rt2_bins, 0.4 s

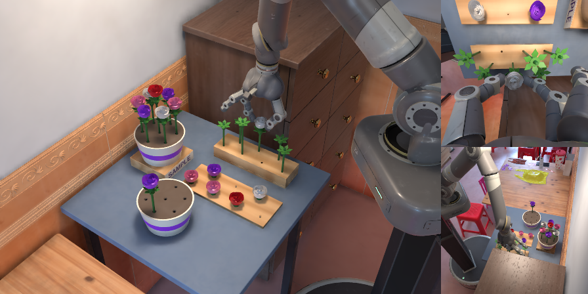R 285 -411 945, 3 -3 -100, 68 -73 4, 34, tips 0 -30 176, 30 114 165, 0 27 177, -30 114 165. Base. Camera 574 713 1827, -11 -75 -65, -99 15 0

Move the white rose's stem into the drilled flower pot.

0 128 128 133 128 128 128 225 128 124 129 128 122 131 128 135 130 128 122 131 128 128 128
